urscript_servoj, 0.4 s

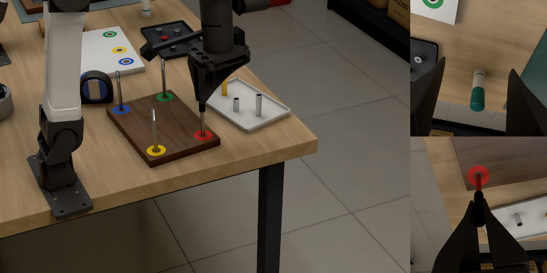R joints -3 10 97 70 90 -6, 344 -319 106, 5 0 -100, -4 100 0, 11. L joints 0 26 73 82 87 -2, 398 294 122, -2 -5 -100, 4 100 -5, 75. Camera -127 -1314 752, 36 75 -56, 89 -45 -2
servoj([-0.0531, 0.1682, 1.6949, 1.2292, 1.5660, -0.0974]) # right
rq_move(218) # right
servoj([-0.0030, 0.4490, 1.2727, 1.4373, 1.5165, -0.0404]) # left
rq_move(0) # left

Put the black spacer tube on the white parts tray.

servoj([-0.0370, 0.1852, 1.4397, 1.4433, 1.5676, -0.0824]) # right
rq_move(229) # right
